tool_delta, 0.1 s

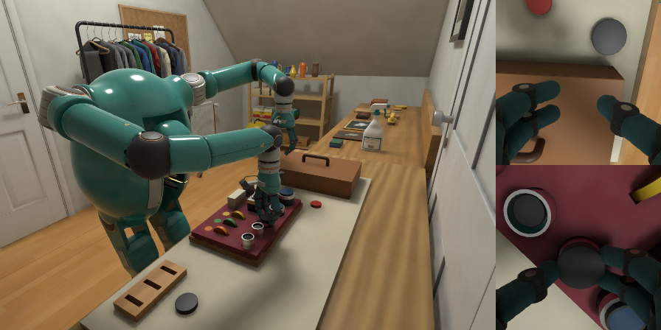R 51 437 684, 0 100 0, -40 0 92, 30, tips 0 -23 144, 12 25 146, -12 23 146. L 126 343 1007, 0 100 0, -87 0 49, 30, tips 0 24 145, 12 -23 147, -12 -23 147. Base. Camera 508, -1 37 93, 100 2 0

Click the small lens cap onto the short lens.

R501501509501501500485t500530486i500475491m500477491 L500499499500500500501t500500500i500500500m500501500 B500500500
